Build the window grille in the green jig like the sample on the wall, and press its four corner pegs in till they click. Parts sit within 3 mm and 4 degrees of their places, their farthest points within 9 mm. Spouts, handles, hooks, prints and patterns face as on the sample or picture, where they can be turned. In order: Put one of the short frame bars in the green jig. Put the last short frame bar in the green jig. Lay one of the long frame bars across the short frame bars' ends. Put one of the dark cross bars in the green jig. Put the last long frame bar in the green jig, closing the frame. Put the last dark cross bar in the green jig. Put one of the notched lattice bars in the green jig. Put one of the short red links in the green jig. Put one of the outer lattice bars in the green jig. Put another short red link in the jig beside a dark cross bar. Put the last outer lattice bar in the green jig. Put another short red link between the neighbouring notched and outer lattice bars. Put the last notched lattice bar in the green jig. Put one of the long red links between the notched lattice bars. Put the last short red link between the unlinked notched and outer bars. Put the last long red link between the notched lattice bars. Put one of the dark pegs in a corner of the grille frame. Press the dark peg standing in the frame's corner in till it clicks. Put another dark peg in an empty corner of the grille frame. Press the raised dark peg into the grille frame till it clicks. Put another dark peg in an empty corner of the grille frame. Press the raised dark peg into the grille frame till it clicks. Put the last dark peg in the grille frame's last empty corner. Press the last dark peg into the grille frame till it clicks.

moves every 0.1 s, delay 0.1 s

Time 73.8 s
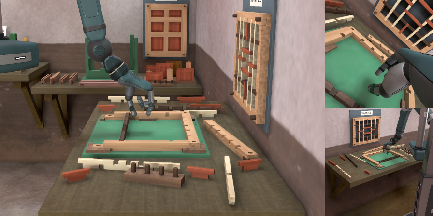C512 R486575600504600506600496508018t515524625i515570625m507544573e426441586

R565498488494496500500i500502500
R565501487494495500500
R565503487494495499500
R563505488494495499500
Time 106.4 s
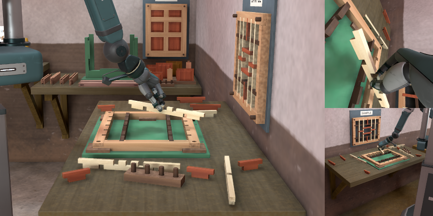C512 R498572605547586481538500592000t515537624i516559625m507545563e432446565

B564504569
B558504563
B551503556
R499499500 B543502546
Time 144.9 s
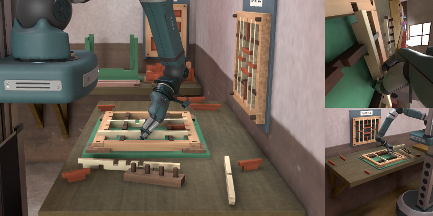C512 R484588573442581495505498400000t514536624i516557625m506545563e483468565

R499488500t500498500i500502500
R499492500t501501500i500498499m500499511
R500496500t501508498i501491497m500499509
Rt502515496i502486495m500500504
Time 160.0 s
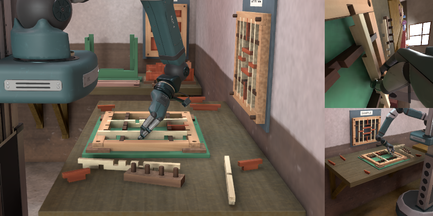C512 R484587573442581496504498400000t514536624i516557625m507544563e483467565

Rt501503499i501497499
R500501500t499499500i500501500m500499501
R500500500t500497500i500503500
R500499500t500495500i500505500
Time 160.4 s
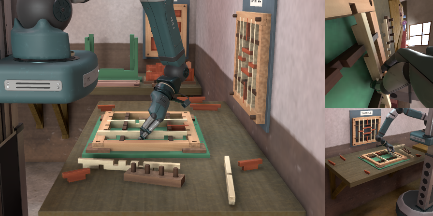C512 R484587573442581496505498400002t514534624i516559625m507544564e483468565

R500497500t500493500i499507500m500500502
R500494500t501495500i499504500m500500507
R500488500t501498500i499502500
R499482499m499500503
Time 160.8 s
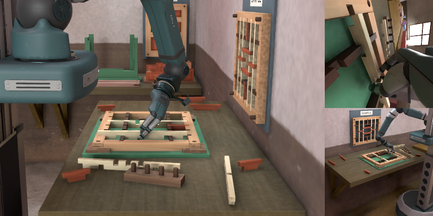C512 R484585573442581496505498400011t514528624i515565625m507543568e483467565

R500479500m499500502
R500480500m499500502
R500488500m500499503
Rm500500502
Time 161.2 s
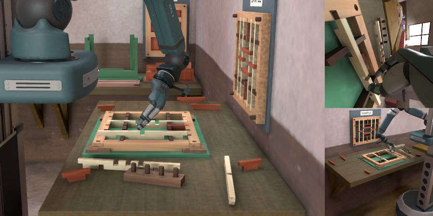C512 R484577573442581496505498400011t515528624i515565625m506543571e482460563

Rm500500502
R500500500
Rm500501501
R500500499m500501501
R501502499
R501505500
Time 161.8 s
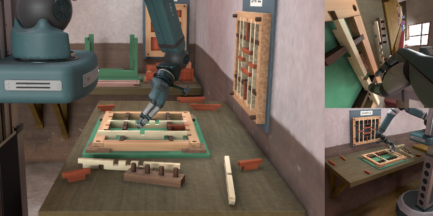C512 R484577573442581496505498400011t515528624i515565625m506543574e481460562

R500508500
R500511500
R500514500t500505500i500496500
R500511500
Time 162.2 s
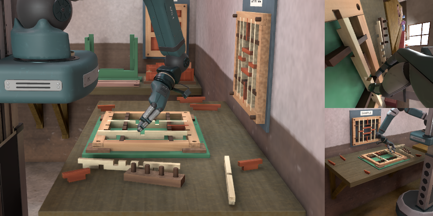C512 R484580573442581496504498400011t515528624i515565625m506544574e482462563

R500506500t500505500i500496500
R500503499t500505500i500496500
Rt500504500i500496500
R500500500t500502500i500496500
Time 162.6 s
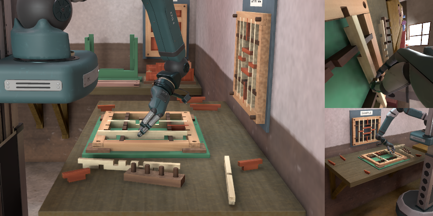C512 R484584573442581496504498400003t515534624i515561625m506544574e483465564

Rt500499500i500495500
R499501500t501505499i501496499
R499503500t501511497i501492497m500500497
R500504502t502516495i502489495
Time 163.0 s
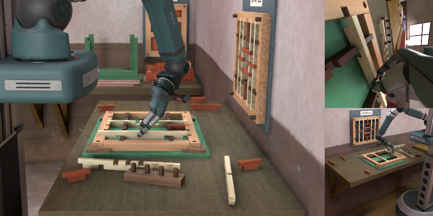C512 R484584573442581496504498400002t515534625i516558626m506544574e483465564

R500503503t502514495m500500497
R500503499t502514495i502487495m500500497
R500503494t502512496m500500497
R500504497t503512496m500500497
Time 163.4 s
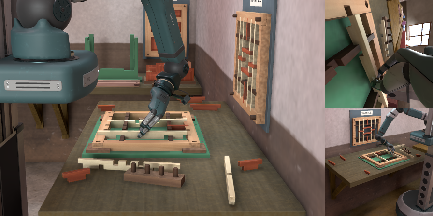C512 R484585573442581495505498400000t514537624i516559625m506544571e483466565

R500505501
R499505504i502489497m500500497
hold
R500504499
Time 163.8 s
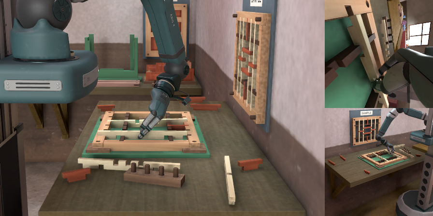C512 R484585573442581495505498400000t513537624i516558625m506544568e483467565

R500504495t504511497i502486495m500500497
R500504496
R499505499
R499506501t504515496i502489496m500501498
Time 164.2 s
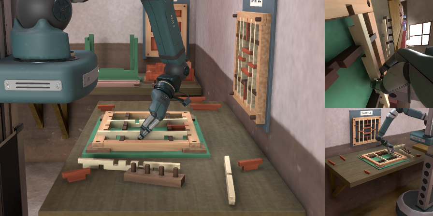C512 R484586573442581496504498400000t514535624i516557625m506544564e483467564

Rt503511497i502492497m500501499
Rt501503499i501497499m500500501
Rt500498500i499500500m500499501
R500500500t500496500i499502500
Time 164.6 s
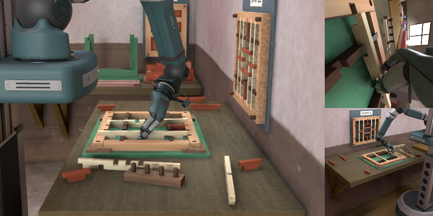C512 R484587573442581495505498400001t514536625i516558625m507545563e483468565

R500498500t500495500i499504500
R500496500t500493500i499507500m500500502
R500494500t501495500m500499507
R500489499t501498500i500503500
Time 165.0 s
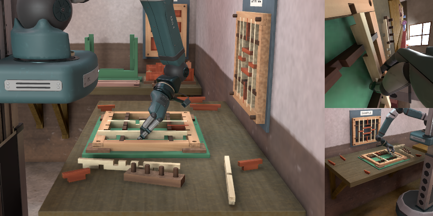C512 R484587573442581496505498400008t514530625i515562625m507544564e483467565

R500483499m500500504
R500479500m500500502
R500480500m500500502
R500488500
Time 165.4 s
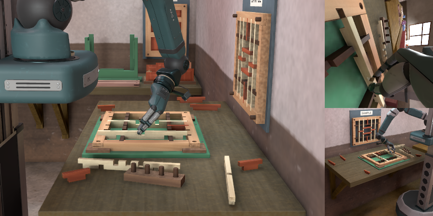C512 R484580573442581496504498400011t515528625i515566626m507543570e482462563

R500496500m500500502
Rm500500502
hold
R502500500
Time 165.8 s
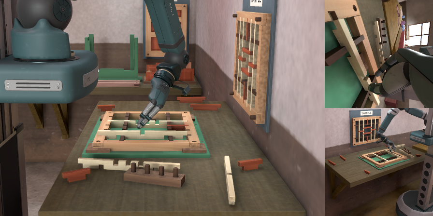C512 R484577573442581496505498400011t515528625i515566626m507543573e481460562

R511503500500503500500
R519508499500505500500
R516513499500504500500
R506515499t500506500i500495500
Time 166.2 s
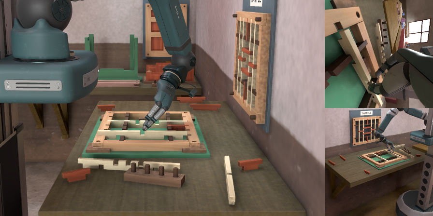C512 R489579573442581498500498400011t515528625i515566626m507543574e484462561

R500511500
R499506500t500506500i500494500
R500503500t500505500i501494500
Rt500505500i501494500
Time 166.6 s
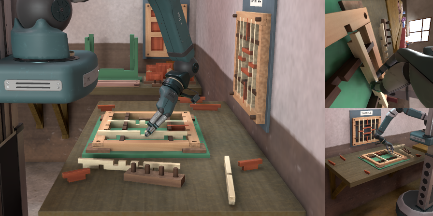C512 R490583573442581499499498400003t515534625i515560626m507543574e486466562

Rt500500499
R500499500t501506498i501494498
R503499500500501500500t501511496i501490496m500500498
R506500500t502515495i502487495m500500497
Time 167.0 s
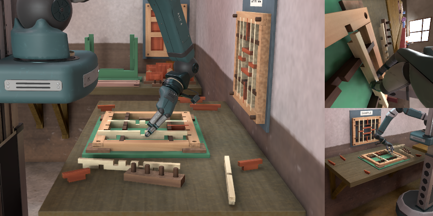C512 R490583573442581499499498400001t515534625i516557626m507543574e486466562

R507501500500502500500m500500497
R506501500m500500497
R504501500m500500497
R503501500i502487495m500500497
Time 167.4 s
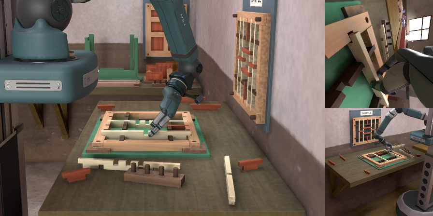C512 R492584573442581500497498400000t515535624i516557626m507543570e488467561

R503502500500501500500
Rt502514496m500500497
R501501500
hold
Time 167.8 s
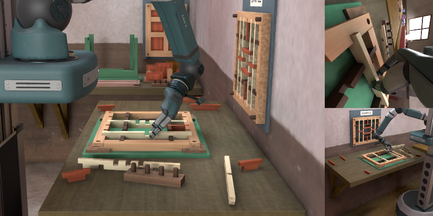C512 R493584573442581500497498400000t514536624i516557626m507543567e489468561

Rm500500497
hold
hold
R500502499501499501500m500501499
R500504499502498502500
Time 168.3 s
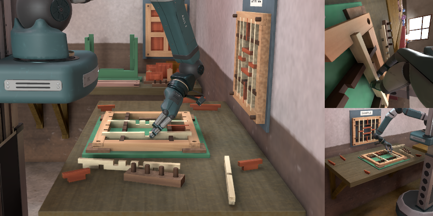C512 R493585573442581500497498400000t514536624i516557626m507543563e489468561

R499506499
R499507500
R499507500
R499506500
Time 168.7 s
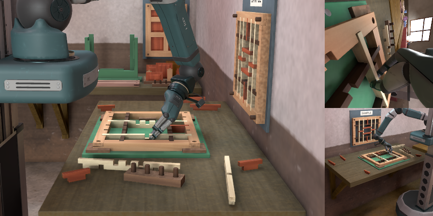C512 R493587573440580500498499400000t514536624i516557625m507544563e489470562

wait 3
Rt502507498i501494498
R500501499t500499500i500499500
R500499499t500498500i500502500
R499498500t500496500i499504500
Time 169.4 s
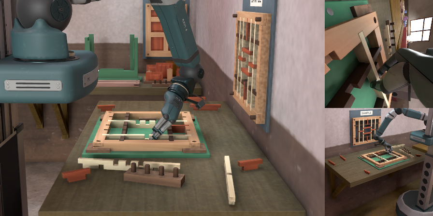C512 R493587573440580500498499400001t514535625i516558626m507544563e489471562

R499497500t501494500i500508500m500500502
R499495500i499507500m500497504
R500491500i500504500m499499507
R500488501501499500500t501499500m499500504
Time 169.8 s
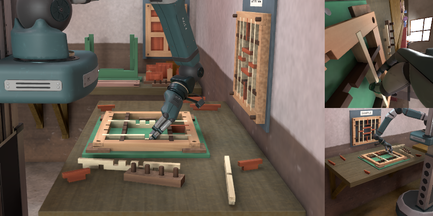C512 R493586573440580500498499400010t514529625i515564626m507544565e489470562

R497483506504496501500m500500503
R494479513509491502500m500500502
R490479524515483504500m500500502
R486482534520476505500m500500502
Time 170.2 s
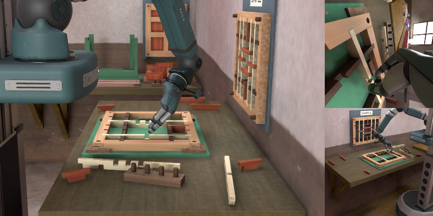C512 R492579576439580501505505400011t515528625i515566626m507543570e486463561

R483486542524470506500m500500502
R482488546526466506500m500500502
R481490548526464506500m500500502
R482492549525464505500m500501502
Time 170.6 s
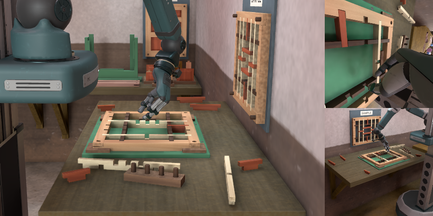C512 R484573592432574500541538417011t515528625i515566626m506542572e476455563

R482493549524463504500
R482494549523462503500
R481495549522461502500
R480497550522461500500
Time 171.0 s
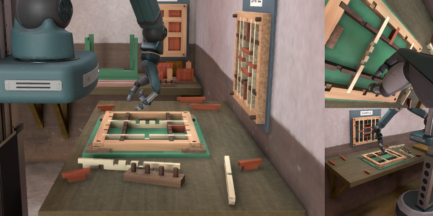C512 R475570612431571487570562466012t515528625i515566626m506543574e466452566

R480499550521461499500
R479501549520461497500
R478502550520461496500
R477503550520460494500
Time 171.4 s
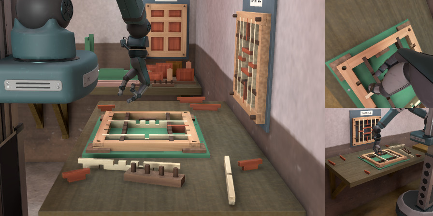C512 R466569633443577472572563528012t515528625i515566626m506543574e458454570

R477505550519460492500
R476506550519461490500
R475508550519462489500
R474509549519462487500
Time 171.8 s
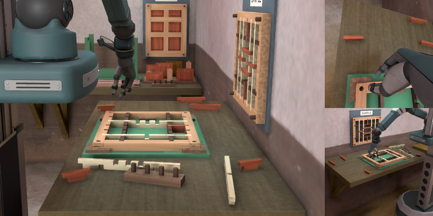C512 R458571653470590468546543578012t515528625i515566626m506543574e451460575

R474510549519463485500
R475511547519465484500
R479513540517471485500
R483515532514478487500
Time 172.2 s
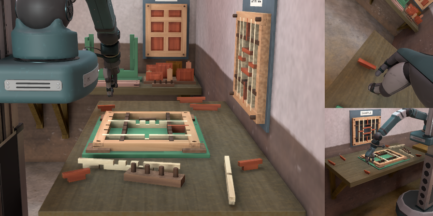C512 R448575674503599486502514599012t515528625i515566626m506543574e444470579

R489514520509486491500
R494511510505493495500
R498506504503498498500
R500503501
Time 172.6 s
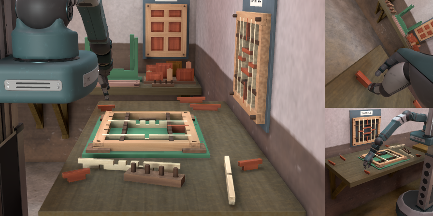C512 R443580684518598502480501598012t515528625i515566626m506543574e441478582

hold
R500500499500500500500
R500501499
R500509500
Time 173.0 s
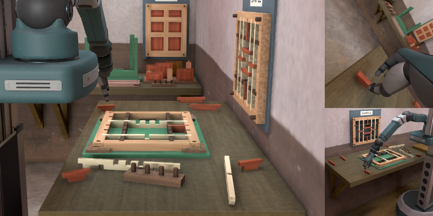C512 R443581684518598504480500598012t515528625i515566626m506543574e441479582

R500518500
R500520500
R500515500t500506500i500494500
R500509500
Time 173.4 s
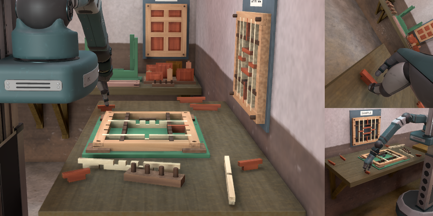C512 R443587685518598503480500598012t515528625i515566626m506543574e441483583

R500505500t500506500i500494500
R500503500t500505500i501494500
Rt500505500i501494500
Rt500502499i500497499
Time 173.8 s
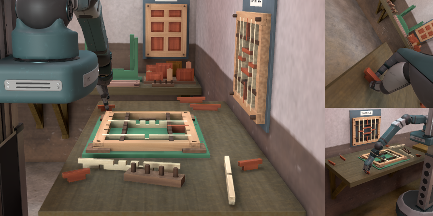C512 R443590685518598503480500598002t515534625i516559626m506543574e441486583

R500499500t501507497i501494497m500500499
R500496500t501511496i502489496m500500497
R500492499t501514495i502487495
R500490499m500500497
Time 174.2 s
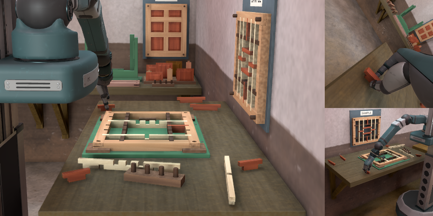C512 R443589685518598504480500598000t515535624i516558625m507544573e441486583

R500488499m500500497
R501481498m500500497
R501474495m500500497
R503473484
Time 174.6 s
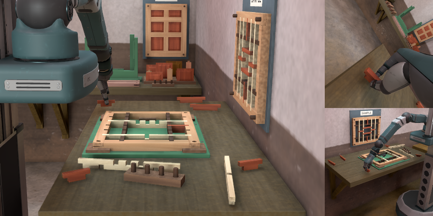C512 R443584684518598504480500598000t515536624i516557625m507544569e441481582

R506476471500501500500m500500497
R510481456
R513487445500502499500
R514492438500502499500t502512496m500500497
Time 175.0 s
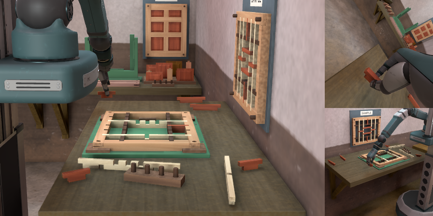C512 R446574673518598504481500598000t515536624i516557625m507544566e442463577

R514495435500503499500
R515497433500503499500
R515499433499503499500m500501499
R516502434499504499500
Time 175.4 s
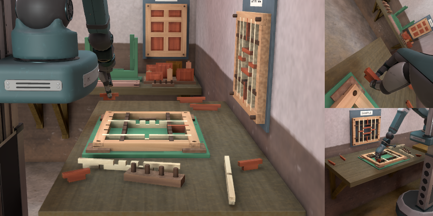C512 R452571647520598505484498599000t515536624i516557625m507544563e445446568

R516504434500504499500
R516505434500505499500
R515507437499505499500
R513509446499505499500
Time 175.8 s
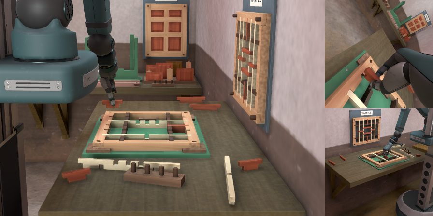C512 R458572620521598504490498599000t515536624i516557625m507545563e448437560

R510511458499504499500
R507511473500503500500
R505509485
R503506494499501500500
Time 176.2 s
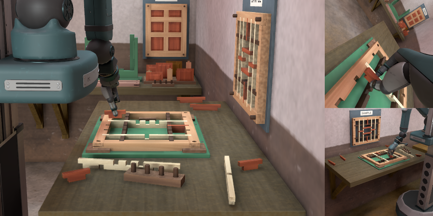C512 R462576602522597503496498600000t515536624i516557625m507545563e452437559

hold
hold
hold
R498504499501501500500
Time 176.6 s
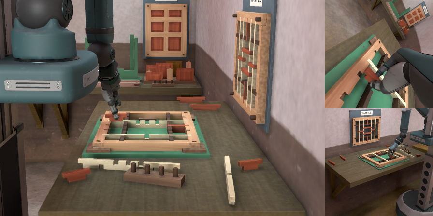C512 R463578600522597502497499600000t515536624i516557625m507545563e453438560

R496510499502501501500
R497513499
R499512500
R500510499
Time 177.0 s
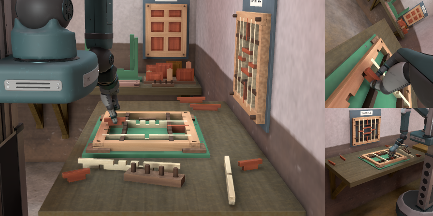C512 R462582600521598503497497600000t515536624i516557625m507545563e453442563

R500507500
R500505500
R500503500
R501504500
